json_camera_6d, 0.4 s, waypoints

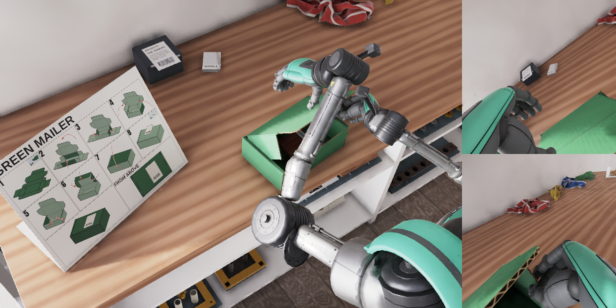R 290 -115 1315, -60 13 79, 53 -68 51, 0, tips 15 34 124, 21 51 124, 4 47 125, -13 47 121, -28 49 109. L 163 -142 1168, -7 55 83, 60 69 -40, 60, tips 15 -9 125, 21 -84 125, 4 -84 125, -13 -85 121, -27 -87 109. Base. Camera 1924, -1 -62 -78
{"right": {"position": [0.290, -0.115, 1.315], "rotation": [-0.604, -0.722, -0.338, 0.528, -0.680, 0.509], "gripper": 0.000, "thumb": [0.015, 0.034, 0.124], "index": [0.021, 0.051, 0.124], "middle": [0.004, 0.047, 0.125], "ring": [-0.013, 0.047, 0.121], "little": [-0.028, 0.049, 0.109]}, "left": {"position": [0.163, -0.142, 1.168], "rotation": [0.799, -0.470, 0.375, 0.597, 0.694, -0.403], "gripper": 0.060, "thumb": [0.015, -0.009, 0.125], "index": [0.021, -0.084, 0.125], "middle": [0.004, -0.084, 0.125], "ring": [-0.013, -0.085, 0.121], "little": [-0.027, -0.087, 0.109]}, "base": [0.000, 0.000, 0.000]}

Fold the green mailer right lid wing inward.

{"right": {"position": [0.290, -0.114, 1.315], "rotation": [-0.605, -0.721, -0.338, 0.527, -0.680, 0.510], "gripper": 0.003, "thumb": [0.016, 0.032, 0.125], "index": [0.021, 0.052, 0.125], "middle": [0.004, 0.050, 0.125], "ring": [-0.013, 0.049, 0.121], "little": [-0.028, 0.052, 0.109]}, "left": {"position": [0.175, -0.143, 1.174], "rotation": [0.800, -0.472, 0.369, 0.596, 0.695, -0.402], "gripper": 0.060, "thumb": [0.015, -0.009, 0.124], "index": [0.021, -0.084, 0.125], "middle": [0.004, -0.084, 0.126], "ring": [-0.012, -0.085, 0.121], "little": [-0.027, -0.086, 0.109]}, "base": [0.000, 0.000, 0.000]}
